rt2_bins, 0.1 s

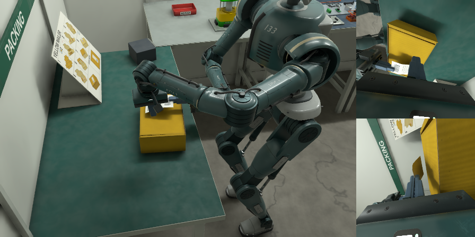R 451 6 929, 100 -10 0, 0 1 -100, 0. L 538 124 981, -8 -24 -97, 100 -2 -8, 0. Base. Camera 607 987 1737, -13 -73 -67, -98 19 -1

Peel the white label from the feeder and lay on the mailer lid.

0 128 127 125 127 130 128 255 128 113 122 128 128 126 255 128 128 128
